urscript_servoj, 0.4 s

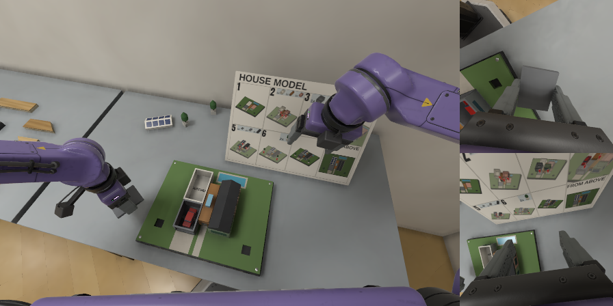R joints 112 66 86 132 60 105 48, 423 -199 1042, 29 4 -96, -25 -96 -11, 80. L joints 158 45 3 137 -62 -51 17, 356 281 886, 4 0 -100, 75 66 3, 57. Torso joints 730. Base. Head -1 55. Camera 122 -1 1435, 57 -1 -82, -3 -100 0
servoj([1.9594, 1.1554, 1.4961, 2.2979, 1.0475, 1.8396, 0.8327]) # right
rq_move(37) # right
servoj([2.7587, 0.7796, 0.0582, 2.3954, -1.0887, -0.8851, 0.3029]) # left
rq_move(100) # left
set_torso([0.730])
set_base([0.000, 0.000, 0.0000])
set_head([-0.0252, 0.9589])

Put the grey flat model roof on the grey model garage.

servoj([1.9606, 1.1570, 1.4971, 2.2990, 1.0485, 1.8405, 0.8318]) # right
servoj([2.6831, 0.4693, 0.3701, 2.4251, -0.9375, -0.7449, 0.8143]) # left
rq_move(127) # left
set_base([0.000, 0.000, 0.0002])
